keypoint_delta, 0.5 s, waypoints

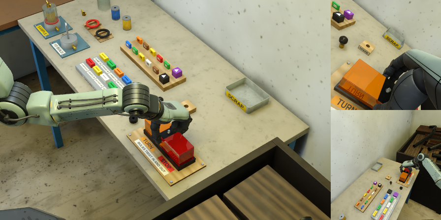R 9 1113 1025, 0 100 0, 81 0 58, 55, tips 19 16 149, 30 89 150, 8 90 150, -13 52 67. Base. Camera 1182, 0 70 71, 100 0 0

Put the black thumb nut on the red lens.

R480445519515501504488501496t501508499i500498499m500497499r500497511 B500500500
